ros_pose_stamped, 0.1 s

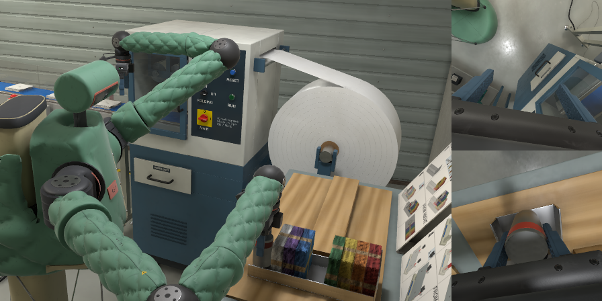R 621 -243 77, 0 0 -100, 38 92 0, 55. L 80 647 283, 0 0 -100, 0 100 0, 110. Base. Camera 452 -1373 837, 4 92 -38, 100 -3 4
right_pose: {position: {x: 0.6211, y: -0.2428, z: 0.0766}, orientation: {x: -0.195, y: -0.981, z: 0.000, w: 0.002}}
right_gripper: {position: 0.0548}
left_pose: {position: {x: 0.0801, y: 0.6473, z: 0.2835}, orientation: {x: 0.000, y: -1.000, z: 0.000, w: 0.001}}
left_gripper: {position: 0.1100}
base: {forward: 0.0000, left: 0.0000, turn_left: 0.000}

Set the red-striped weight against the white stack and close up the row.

right_pose: {position: {x: 0.6211, y: -0.2431, z: 0.0811}, orientation: {x: -0.195, y: -0.981, z: 0.000, w: 0.001}}
right_gripper: {position: 0.0447}
left_pose: {position: {x: 0.0797, y: 0.6476, z: 0.2832}, orientation: {x: 0.000, y: -1.000, z: 0.000, w: 0.002}}
base: {forward: -0.0001, left: 0.0000, turn_left: 0.000}
